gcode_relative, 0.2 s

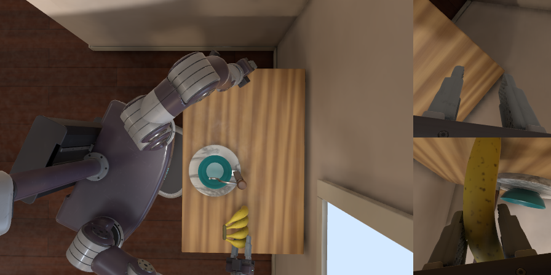R 503 -54 911, -28 87 -41, -79 -45 -41, 38. L 241 507 1006, 24 43 -87, 44 75 49, 44. Base. Camera 245 255 2172, -2 -2 -100, 90 43 -3

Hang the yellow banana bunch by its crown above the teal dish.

T1 G91 G1 X2.2 Y0.9 Z-0.1 A-0.5 B1.1 C0.1 S51.5
